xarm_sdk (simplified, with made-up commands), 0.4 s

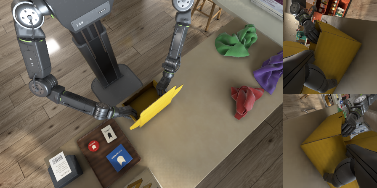R 499 -108 21, 48 9 -87, 5 99 14, 6, tips 11 30 103, 17 49 104, 3 50 105, -11 53 102, -24 54 92. L 506 122 23, 48 -11 -87, 1 99 -13, 6, tips 12 -29 104, 18 -48 104, 4 -48 105, -10 -49 102, -23 -51 92. Base. Camera 758 -172 944, -33 19 -92, 61 79 -6
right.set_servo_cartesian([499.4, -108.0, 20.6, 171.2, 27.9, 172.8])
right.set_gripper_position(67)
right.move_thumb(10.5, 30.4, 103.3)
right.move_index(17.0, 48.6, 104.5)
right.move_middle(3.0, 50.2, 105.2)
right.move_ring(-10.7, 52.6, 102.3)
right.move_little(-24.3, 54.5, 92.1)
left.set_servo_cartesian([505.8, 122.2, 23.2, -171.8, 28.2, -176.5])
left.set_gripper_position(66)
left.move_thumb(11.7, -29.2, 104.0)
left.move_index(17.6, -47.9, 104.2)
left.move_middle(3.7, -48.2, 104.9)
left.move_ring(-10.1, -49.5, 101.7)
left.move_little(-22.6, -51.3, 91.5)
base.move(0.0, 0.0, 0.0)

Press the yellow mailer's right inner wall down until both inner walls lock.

right.set_servo_cartesian([514.7, -108.0, 23.0, 171.1, 28.4, 172.0])
right.set_gripper_position(88)
right.move_thumb(10.5, 29.2, 103.5)
right.move_index(17.0, 50.1, 104.5)
right.move_middle(3.0, 51.8, 105.3)
right.move_ring(-10.8, 54.0, 102.3)
right.move_little(-24.2, 55.6, 92.2)
left.set_servo_cartesian([524.6, 123.3, 24.6, -171.8, 28.1, -177.5])
left.set_gripper_position(84)
left.move_thumb(11.7, -28.1, 104.0)
left.move_index(17.7, -49.0, 104.3)
left.move_middle(3.7, -49.4, 104.9)
left.move_ring(-10.1, -51.0, 101.7)
left.move_little(-22.6, -52.8, 91.5)
base.move(-0.1, 0.0, 0.0)
